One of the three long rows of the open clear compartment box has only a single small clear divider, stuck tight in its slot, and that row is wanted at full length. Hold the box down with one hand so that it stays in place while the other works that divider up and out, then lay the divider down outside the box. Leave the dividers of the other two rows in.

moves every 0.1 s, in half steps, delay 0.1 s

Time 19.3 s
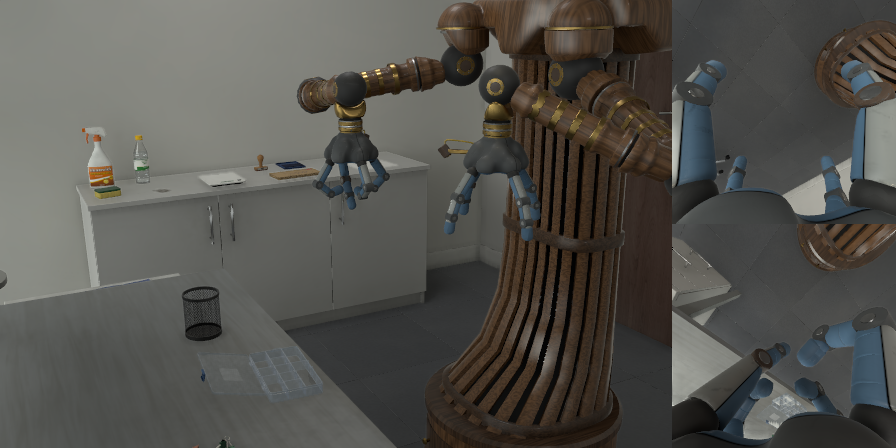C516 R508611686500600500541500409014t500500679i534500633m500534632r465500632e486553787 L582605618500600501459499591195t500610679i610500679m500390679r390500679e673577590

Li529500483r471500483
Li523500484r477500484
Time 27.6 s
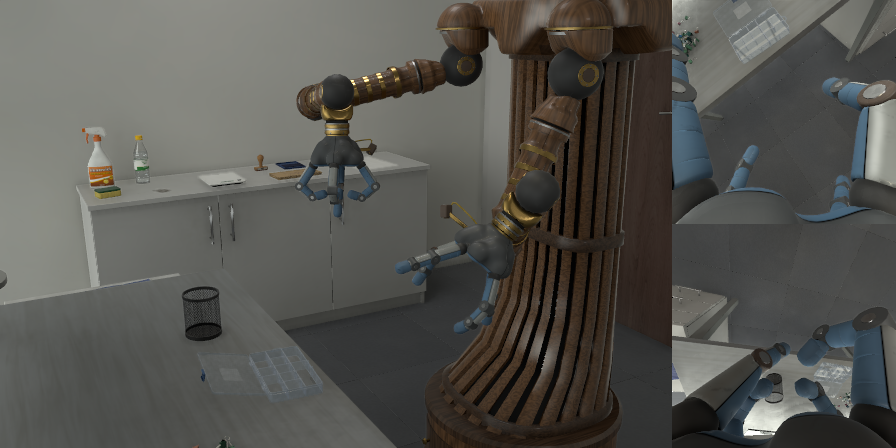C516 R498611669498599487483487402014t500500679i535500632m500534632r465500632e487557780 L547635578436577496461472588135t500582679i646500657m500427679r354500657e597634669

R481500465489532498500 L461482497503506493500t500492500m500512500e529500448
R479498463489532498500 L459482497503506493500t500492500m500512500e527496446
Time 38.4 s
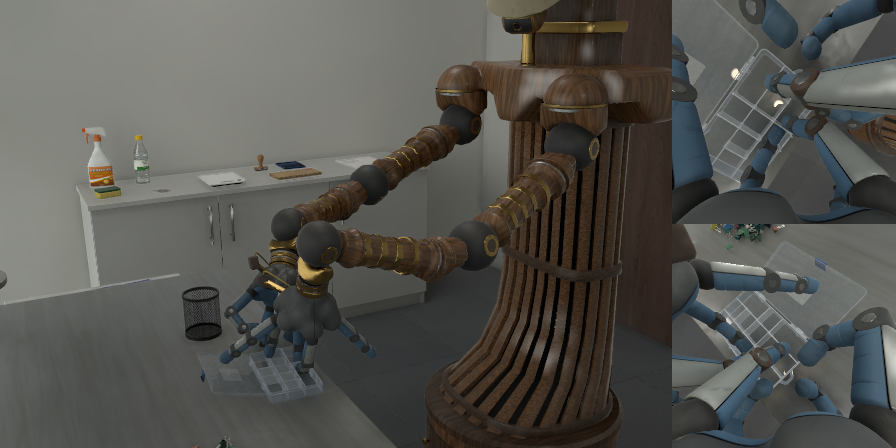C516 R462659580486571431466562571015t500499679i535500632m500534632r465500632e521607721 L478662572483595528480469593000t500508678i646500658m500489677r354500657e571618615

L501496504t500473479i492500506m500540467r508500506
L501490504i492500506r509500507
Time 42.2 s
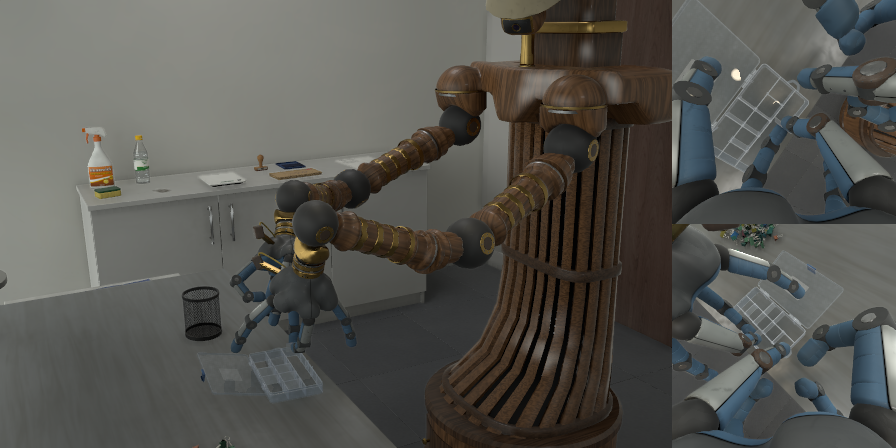C516 R465646592485572432467561572015t500500679i535500632m500534632r465500632e510612735 L475652575482594528476468592000t500507677i616500677m499493675r384500677e569616616

R517494572 L466480559505484495500t499473480
R515494570e481532560 L461490566504484497500t499473480
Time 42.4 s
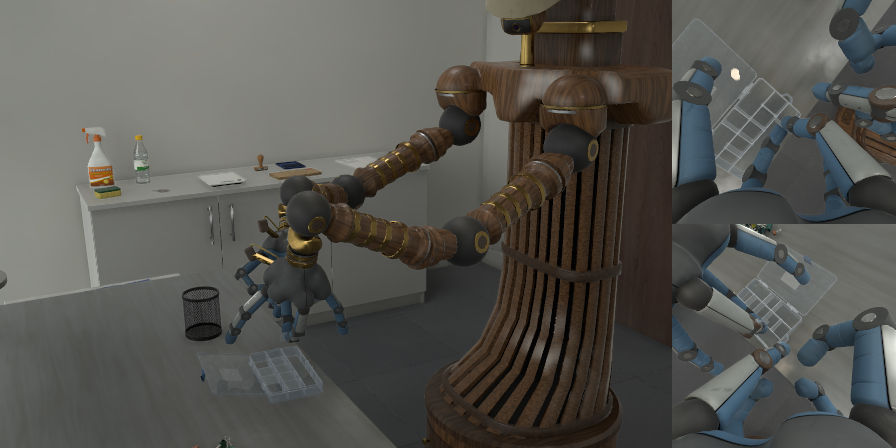C516 R467645599486572432467561572015t500500679i535500632m500534632r465500632e506618743 L472649581482594528471467590000t500507677i616500677m500493675r384500677e567615618

R515492570e482528558 L458496569504484497500t498473480
R515492570e486528555 L458502569503484495500t498473479
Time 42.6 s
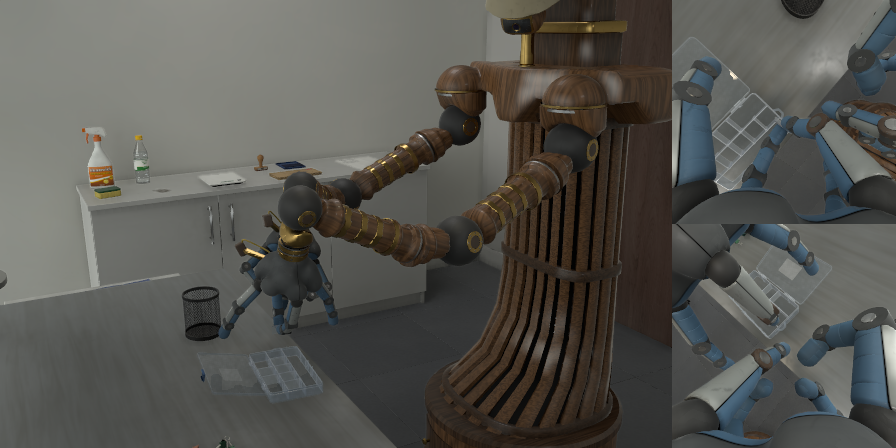C516 R469644609486572432467561572015t500500679i535500632m500534632r465500632e503624754 L466649590481594528463466587000t500508677i616500677m500493675r384500677e563616623

R514494569e489528553 L458504569504484497500t498473479
R513494563e492524548 L461512564506484497500t498473479
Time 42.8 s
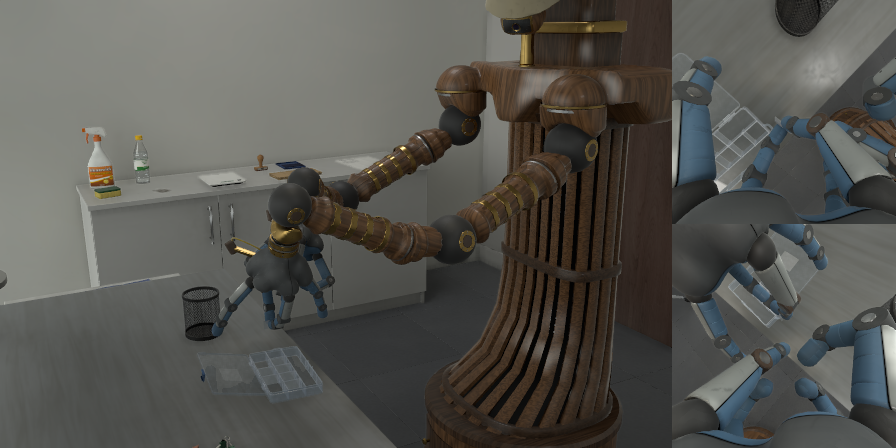C516 R470643614486572432466561572015t500500679i535500632m500534632r465500632e502625757 L462649596481594528459466584000t500508677i616500677m500493675r384500677e561617625

R512496555 L466526557506484497500t498473479
R510496543 L473538543504486497500t499473479
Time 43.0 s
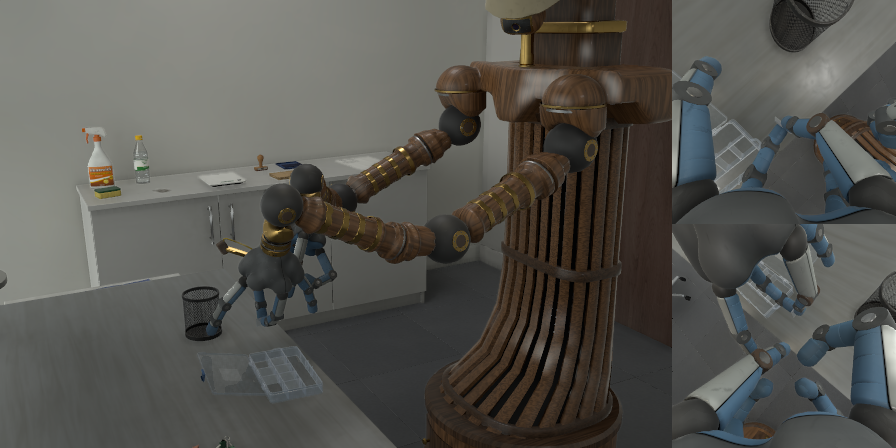C516 R471642622486572432467561572015t500500679i535500632m500534632r465500632e501630765 L456652604480594529451465580000t500508677i616500677m500493675r384500677e558618631

R508498531 L485546529502492500500t499473479
R505496517 L494540513502496500500t499473479
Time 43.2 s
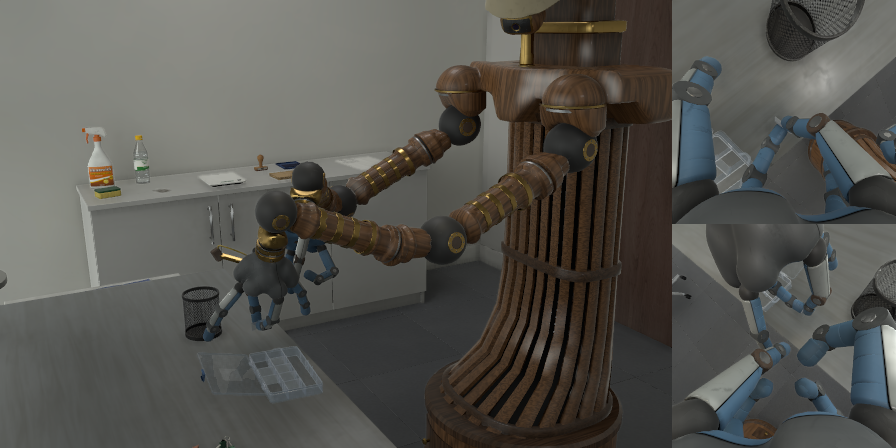C516 R472642626486572432467561572015t500500679i535500632m500534632r465500632e501631768 L454657607480593529448464578000t500508677i616500677m500493675r384500677e558620633

R503498508 L499530506t499473479
L501518504t499473479
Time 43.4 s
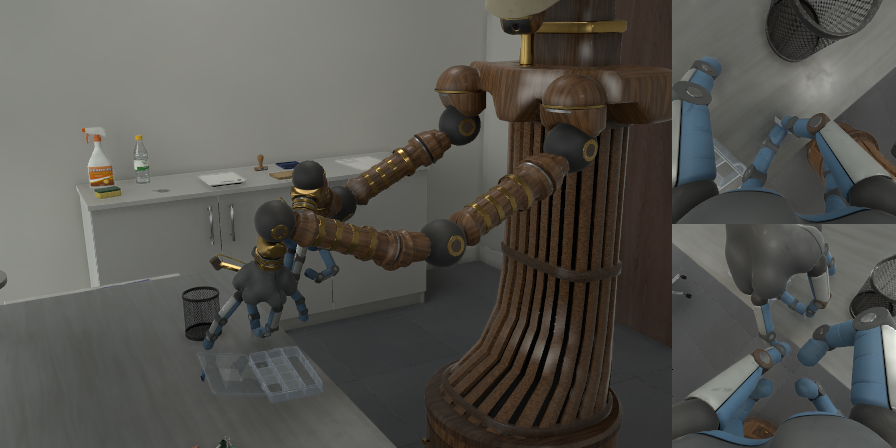C516 R472642626486572432467561572015t500500679i535500632m500534632r465500632e501631768 L454660607480593530448464577000t500508677i616500677m500493675r384500677e558621633

L502512502t498473479
L502504502t498473479
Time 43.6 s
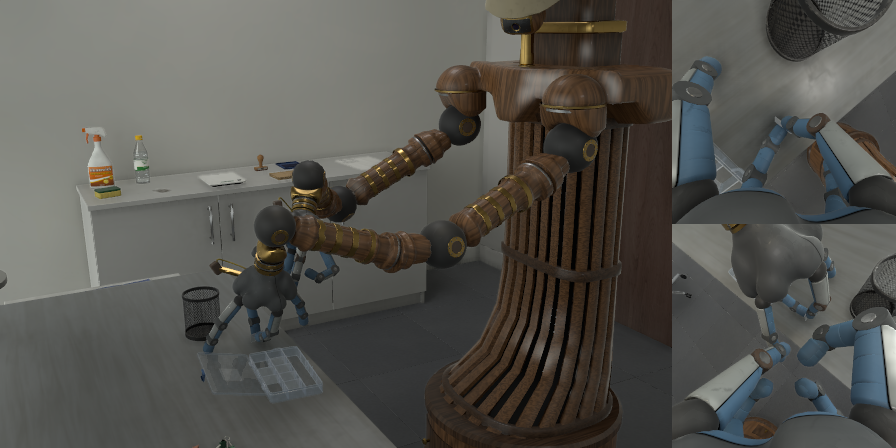C516 R472642627486572432467561572015t500500679i535500632m500534632r465500632e501631769 L454663607480593530448464577000t500508677i616500677m500493675r384500677e558622634

L502500502t498473479
Lt498473479
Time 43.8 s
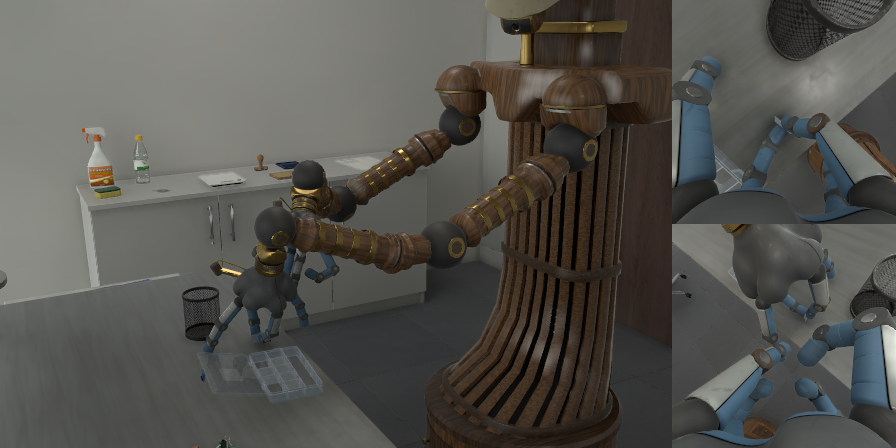C516 R472642627486572432467561572015t500500679i535500632m500534632r465500632e501631769 L454663607480593530448464577000t500508677i616500677m500493675r384500677e558622634

R500498502 Lt498473479
Lt498473479
Lt498473480
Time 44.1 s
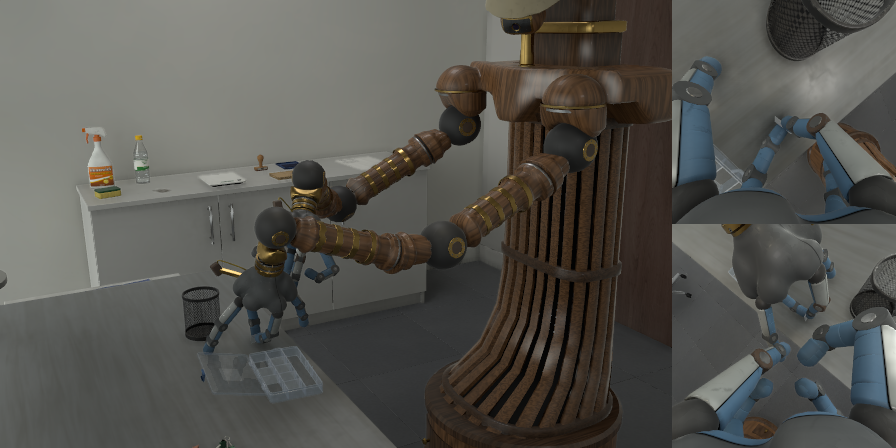C516 R472642627486572432467561572015t500500679i535500632m500534632r465500632e501631768 L454663607480593530448464577000t500508677i616500677m500493675r384500677e558622634

Lt498473480
R500500498 Lt498473480
Lt498473480m504536469
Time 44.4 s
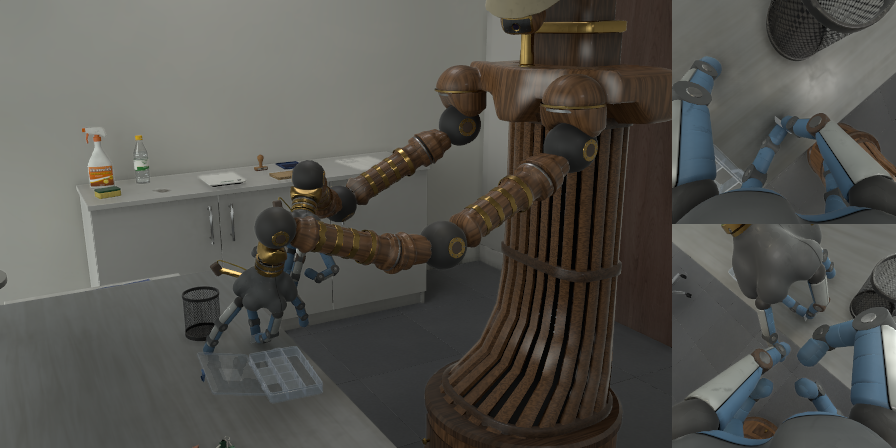C516 R472642627486572432467561572015t500500679i535500632m500534632r465500632e501631768 L454663607480593530448464577000t500508677i616500677m500493675r384500677e558622634

Lt498473479
Lt498473479
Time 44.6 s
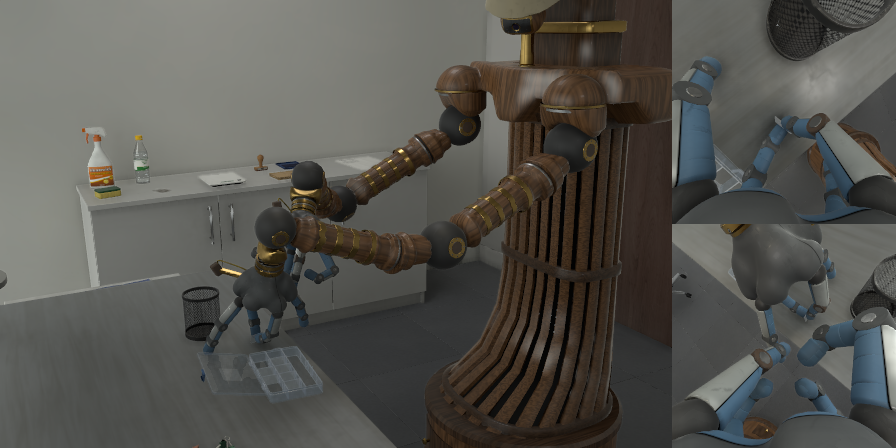C516 R472642626486572432467561572015t500500679i535500632m500534632r465500632e501631768 L454663607480593530448464577000t500508677i616500677m500493675r384500677e558622634

Lt498473479
Lt498474481m503535471
Lt499487492m502518488
L502500502t500501500m500501500
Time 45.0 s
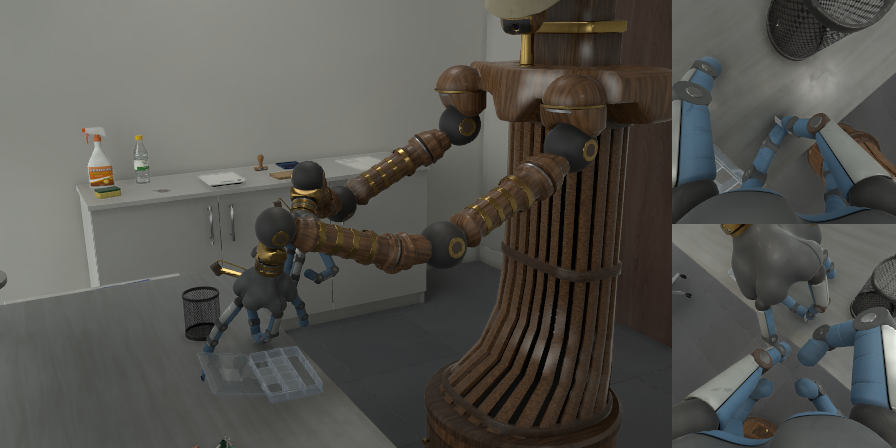C516 R472642626486572432467561572015t500500679i535500632m500534632r465500632e501631768 L454663607480593530448464577000t500508677i616500677m500493675r384500677e558622634

L504500499m500499500
Lt500501499m500498499
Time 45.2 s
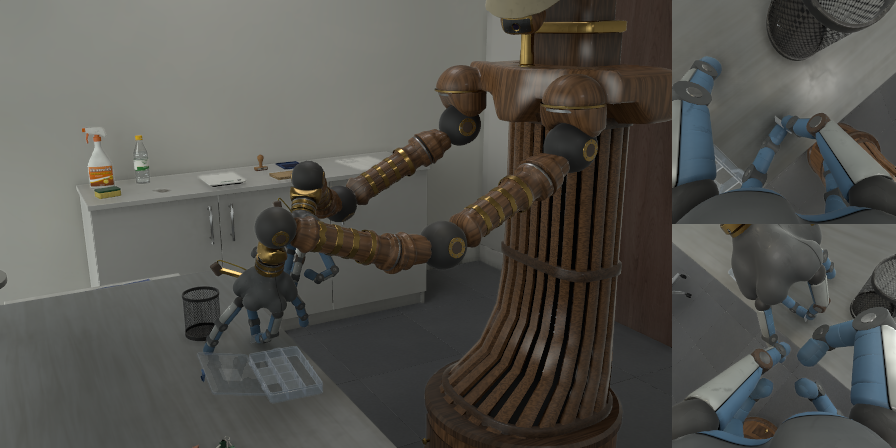C516 R472642626486572432467561572015t500500679i535500632m500534632r465500632e501631768 L454663607480593530448464577000t500509678i616500677m499493676r384500677e558622634

L504498499t500501499m500498499
L504494499t500502499m500497499
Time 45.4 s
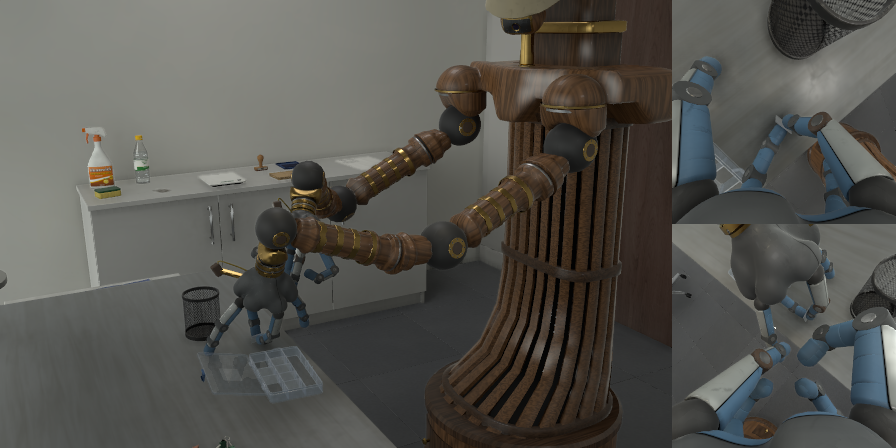C516 R472642626486572432467561572015t500500679i535500632m500534632r465500632e501631768 L454663607480593530448464577000t500510678i616500677m499492676r384500677e558623633

L506488497t500507501i514500493m501492502r486500493
L506484497t500507501i521500489m501491503r481500489
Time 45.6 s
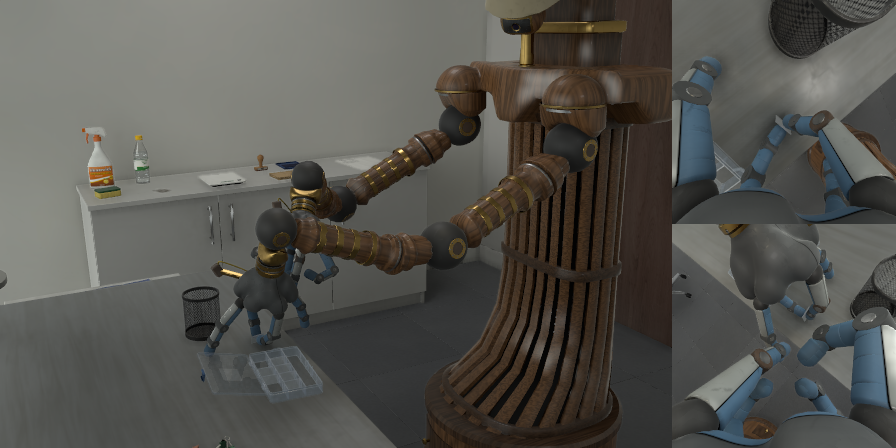C516 R472643626486572432467561572015t500500679i535500632m500534632r465500632e501631768 L455663606480593530448464577001t500511677i616500677m499490675r384500677e558623633

L506476497i520500488m501493503e500482490
L506468497i515500489r486500490
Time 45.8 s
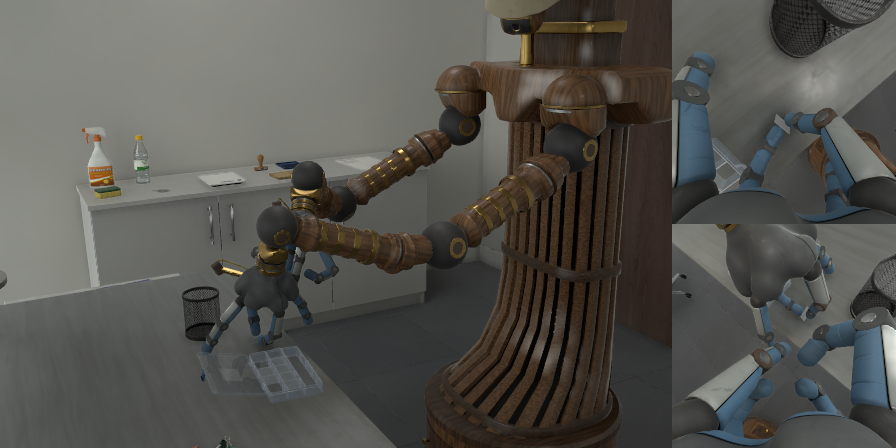C516 R472642626486572432467561572015t500500679i535500632m500534632r465500632e501631768 L455661606480593530448464577014t500517678i632500669m500484677r370500670e559622632

L507462495i506500495r487500490
L507458495i506500495m500499501
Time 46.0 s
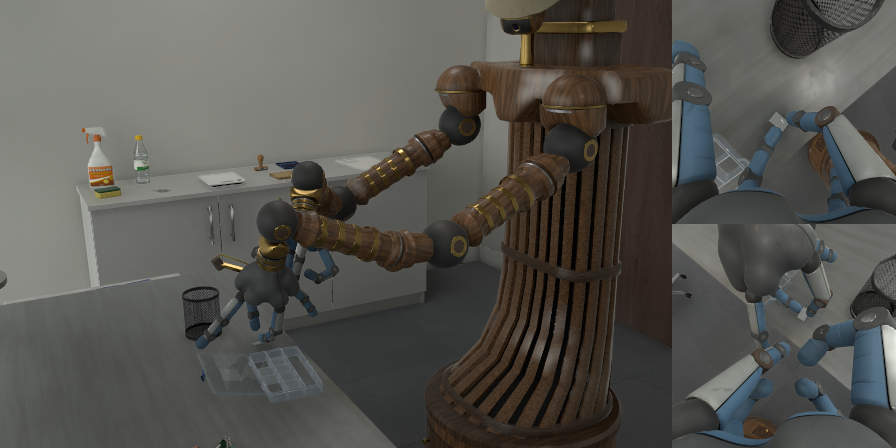C516 R472642626486572432467561572015t500500679i535500632m500534632r465500632e501631768 L455658605480593530448464577016t500518678i635500666m500482678r365500666e559621632

L507454495i506500495r493500495
L506454497i506500495
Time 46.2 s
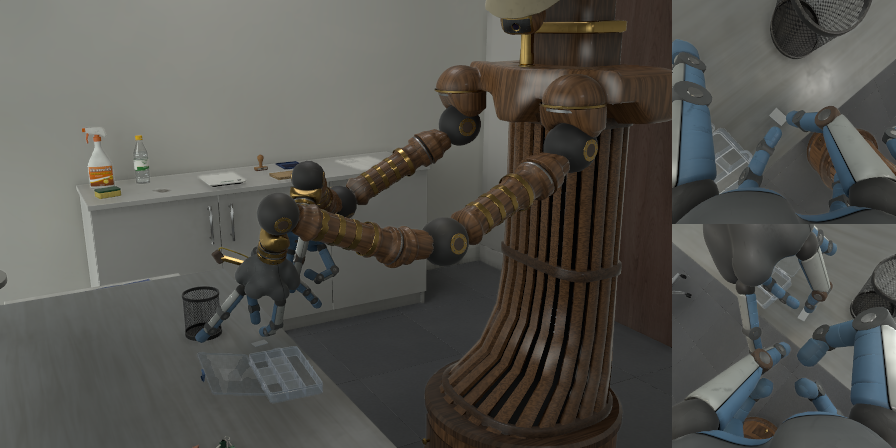C516 R472642626486572432467561572015t500500679i535500632m500534632r465500632e501631768 L456654604480593530448464577017t500518678i637500665m500482678r357500660e558619631

L504462499
L504470501500500500500
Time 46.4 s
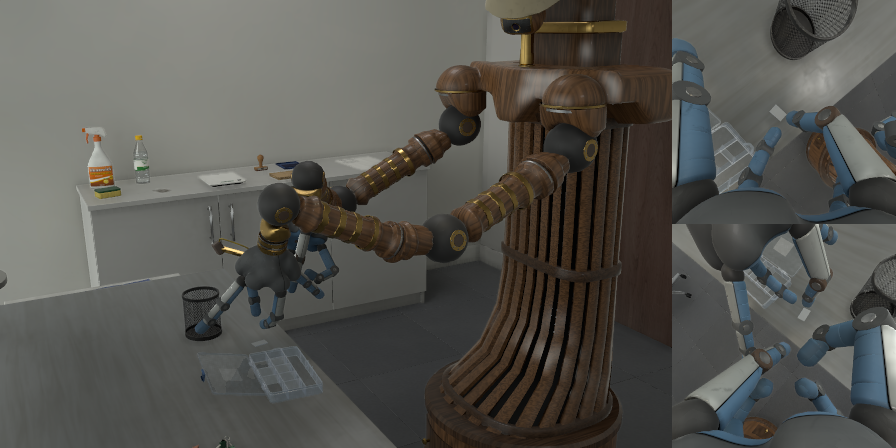C516 R472642626486572432467561572015t500500679i535500632m500534632r465500632e501631768 L456649603480593530448464577018t500518678i638500664m500481679r354500658e558617630

L502480502i505500496r499500499
Li505500496
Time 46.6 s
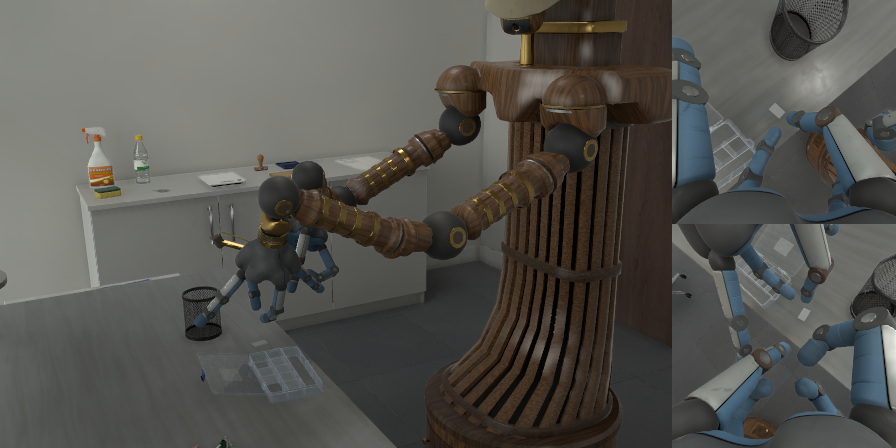C516 R472642626486572432467561572015t500500679i535500632m500534632r465500632e501631768 L457646603480593530448464577018t500518678i640500663m500481679r355500659e557615630

Li505500496
L503498504i503500497
